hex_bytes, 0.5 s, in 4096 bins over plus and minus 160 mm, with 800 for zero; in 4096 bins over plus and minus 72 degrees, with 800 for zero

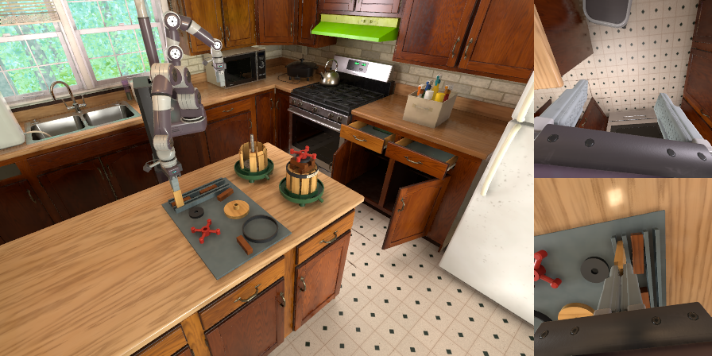R -430 726 1003, 0 100 1, -62 -1 79, 5. L -317 505 1855, 1 100 0, -37 1 93, 94. Base. Camera 1777, -2 57 82, 100 3 0

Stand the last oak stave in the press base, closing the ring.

64D803650802802816FFF8048037FF800800800000800800800
